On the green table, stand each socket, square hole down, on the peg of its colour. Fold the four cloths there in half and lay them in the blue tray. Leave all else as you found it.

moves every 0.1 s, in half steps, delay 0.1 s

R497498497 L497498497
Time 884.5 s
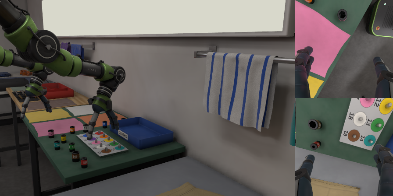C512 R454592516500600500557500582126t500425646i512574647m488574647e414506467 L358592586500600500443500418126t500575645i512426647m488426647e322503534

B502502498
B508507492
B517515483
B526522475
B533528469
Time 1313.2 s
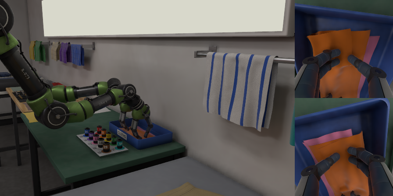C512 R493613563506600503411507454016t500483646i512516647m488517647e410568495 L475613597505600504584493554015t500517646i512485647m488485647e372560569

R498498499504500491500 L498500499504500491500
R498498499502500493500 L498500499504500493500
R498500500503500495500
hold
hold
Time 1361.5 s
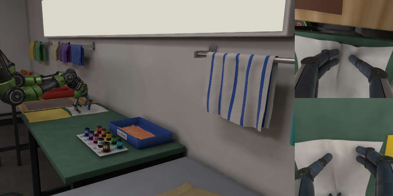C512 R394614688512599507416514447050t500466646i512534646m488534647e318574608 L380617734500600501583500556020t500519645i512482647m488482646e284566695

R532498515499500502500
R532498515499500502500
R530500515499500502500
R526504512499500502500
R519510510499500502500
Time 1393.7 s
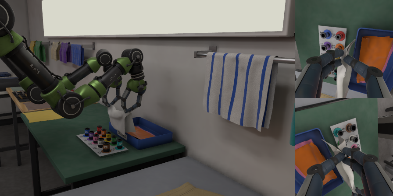C512 R476577548462592486415460467000t500493645i512505647m488502646e423559502 L451580586482598489582521553000t500508643i512492645m488492645e371562569

R484516494 L486514495499500502500
R486520495 L489516497
R491522496 L491520498
R495524497 L496524499
R498526500 L498526499
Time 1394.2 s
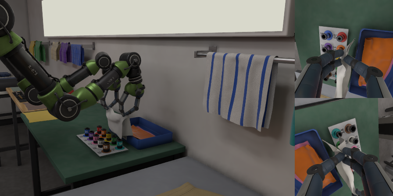C512 R474582546462591485415459468000t500493645i512505647m488502646e420562500 L449584586481597488582522553000t500508643i512492645m488492645e369563569

R500524502 L498524499
R505520505 L500520502
R508516506501498498500 L505516505500500498500
R514512509 L510512508
R518510514503498495500 L515508511501500498500
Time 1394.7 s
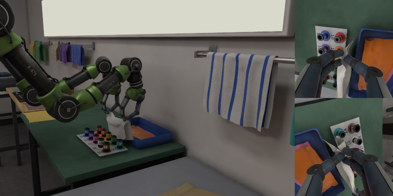C512 R475587547462591485415459467000t500493645i512505647m488502646e419562500 L450589586481597488582522553000t500508643i512492645m488492645e367564568

R522508515502500493500 L517506512501500498500
R520508516502500493500 L520506514501500498500
R520506514503498495500 L517506512501500498500
R520504514503498495500 L517504512501500496500
R520502514502498493500 L517502512
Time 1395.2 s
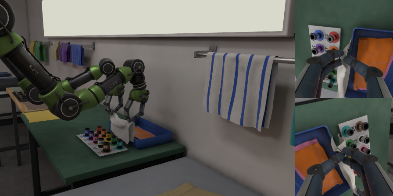C512 R480589551466593486414463466000t500493645i512505647m488502646e421561501 L454591589483598488582521553000t500508643i512492645m488492645e369563570

R520502514 L517502512503500495500
R520504514502498493500 L517502512
R520504514 L517504510
R519504512502500493500 L517504510501500498500
R519504512502500493500 L515506511
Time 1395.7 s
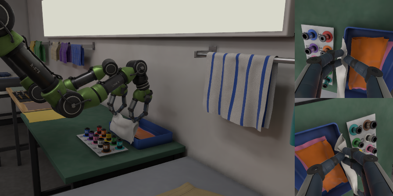C512 R485590554470594487413467464000t500493645i512505647m488502646e423559503 L459592592485598490582518553000t500508643i512492645m488492645e372561571

R517508512502498493500 L515506511503500495500
R515508513502498493500 L515508511
R515512513502498493500 L515510511503500495500
R515512511502498493500 L515510511
R517514510502498493500 L513512509503500495500
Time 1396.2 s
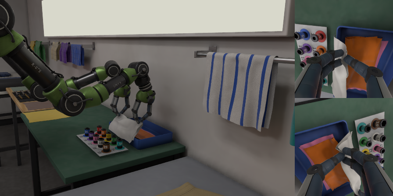C512 R490592557475596489412472462000t500493645i512505647m488502646e424558504 L463594594487599491583515554000t500508643i512492645m488492645e374559571

R515514511502498493500 L513514509
R513514511503498495500 L512514507
R510512508503498495500 L510512508501500498500
R508508506503498495500 L508508506
R505506503 L503504503501500498500
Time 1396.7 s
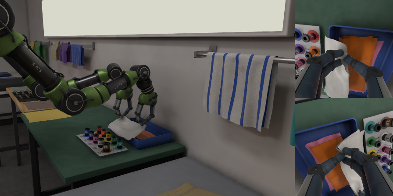C512 R494596560478597490411476461000t500493645i512505647m488502646e425557505 L466598596489599493583513554000t500508643i512492645m488492645e375558572

hold
L498500500
hold
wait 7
R498500500
R500502500 L500502500
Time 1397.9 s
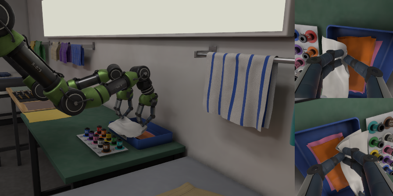C512 R494597560480597490411477460000t500493645i512505647m488502646e424557505 L467598597490599493583512554000t500508643i512492645m488492645e375558572

R502506501 L502504501
R505508503 L505508503
R507512504501500498500 L505510505501500498500
R508514506 L506514507
R510514506503498495500 L508514508
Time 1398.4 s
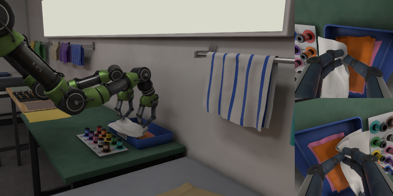C512 R495598561480597491411478460000t500493645i512505647m488502646e425557505 L468600597490599493583512554000t500508643i512492645m488492645e375558572

R510514506503498495500 L508512508501500498500
R510514506503498495500 L510512506
R510514506503500495500 L510510506501500498500
R510512508503500495500 L510510506501500498500
R510514508502500493500 L510510508503500495500
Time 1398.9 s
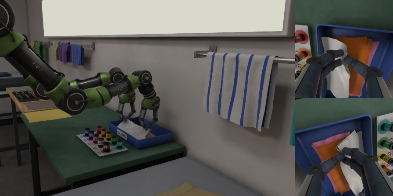C512 R498602562483598492411481459000t500493645i512505647m488502646e425556505 L470603599491599494584510554000t500508643i512492645m488492645e377557573

R510512508502498493500 L510510508
R510512508502498493500 L510510508503500495500
R510512508502498493500 L510510508
R512512507504500493500 L510512508503500495500
R510512508504500493500 L510510508
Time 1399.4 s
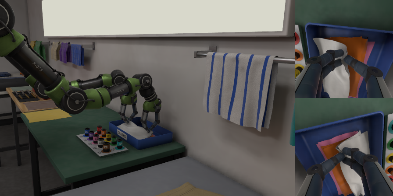C512 R501605564487599494411486458000t500493645i512505647m488502646e425556505 L473605601494600496584507554000t500508643i512492645m488492645e378556573

R512512507504500491500 L510510508503500495500
R512510507504498491500 L510508508503500495500
R512510507504498491500 L513508509502500493500
R510508508506498490500 L513506509502500493500
R510508508505498488500 L513506509504500493500
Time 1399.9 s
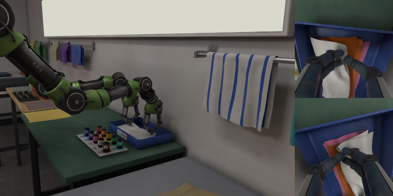C512 R505608566494600497410493457000t500493645i512505647m488502646e425556505 L476608603497600498584503554000t500508643i512492645m488492645e379555574

R513508509505500488500 L513506509504500493500
R513506509505500488500 L513506509504500493500
R513506509505500486500 L513504509506500492500
R513504509507498486500 L513506509506500492500
R511504510507498486500 L513506509506500492500
